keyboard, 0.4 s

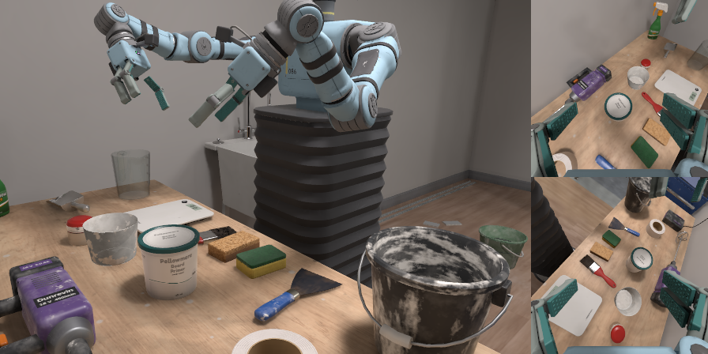R -261 97 928, 45 80 -39, -33 -25 -91, 120. L -107 97 709, -70 71 9, 13 0 99, 120. Camera 435, 0 28 96, 100 -1 0

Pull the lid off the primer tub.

R> f9 s1 L> f9
